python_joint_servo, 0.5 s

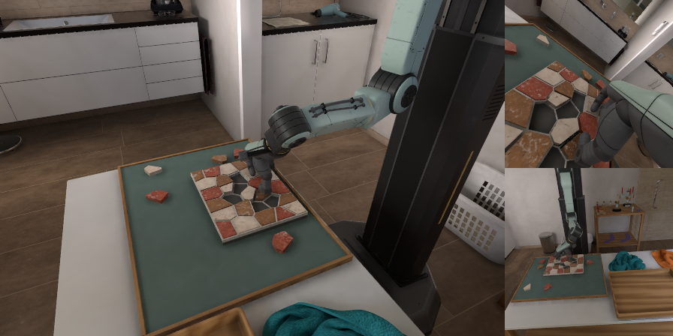R joints -14 -2 98 -38 -104 98, 454 -39 33, 0 -1 -100, -3 -100 1, 33, tips 22 20 130, 22 90 131, 8 54 76, -14 52 67. Torso joints 693. Base. Camera 713 590 554, -30 -77 -57, -93 37 -1
arm.servo_j([-0.242, -0.033, 1.717, -0.657, -1.822, 1.719])
arm.gripper.move(0.033)
arm.move_thumb(0.022, 0.020, 0.130)
arm.move_index(0.022, 0.090, 0.131)
arm.move_middle(0.008, 0.054, 0.076)
arm.move_ring(-0.014, 0.052, 0.067)
torso.move(0.693)
base.move(0.000, 0.000, 0.000)

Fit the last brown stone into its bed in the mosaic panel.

arm.servo_j([-0.163, -0.020, 1.800, -0.677, -1.851, 1.593])
arm.gripper.move(0.031)
arm.move_thumb(0.022, 0.022, 0.129)
arm.move_index(0.022, 0.090, 0.130)
arm.move_middle(0.008, 0.054, 0.084)
arm.move_ring(-0.014, 0.049, 0.076)
base.move(0.000, 0.000, -0.001)
